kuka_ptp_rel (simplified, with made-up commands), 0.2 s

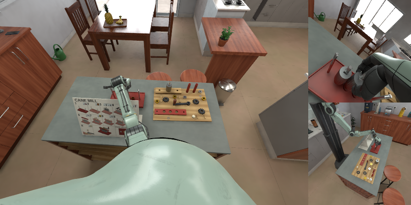R joints -33 31 71 -15 -68 25, 685 359 126, -1 0 -100, 99 17 0, 39, tips 21 26 149, 31 84 150, 9 84 150, -14 52 67. Torso joints 802. Base. Head 11 56. Camera 102 15 910, 55 11 -83, 19 -98 0

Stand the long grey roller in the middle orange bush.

PTP_REL {A1 -0.05, A2 -0.01, A3 -0.66, A4 -0.10, A5 0.63, A6 0.24}
GRIP(23.9)
